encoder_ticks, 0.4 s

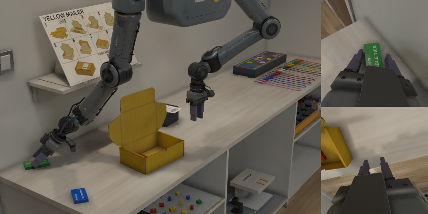R joints -26 44 -47 116 -16 -65 74, 100 -191 137, 0 1 -100, 1 -100 -1, 35. L joints 10 -1 7 39 31 -11 26, 458 416 27, 44 54 -72, 77 -64 0, 66. Torso joints 668. Base. Camera -1222 1432 969, 65 -68 -35, -73 -69 -1
1751,2554,1517,3368,1872,1307,2888,35,2162,2038,2125,2486,2405,1924,2349,66,668,0,0,2048

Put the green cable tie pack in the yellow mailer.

1751,2554,1518,3368,1870,1308,2889,35,2189,2045,2130,2434,2396,1945,2361,66,668,0,0,2048
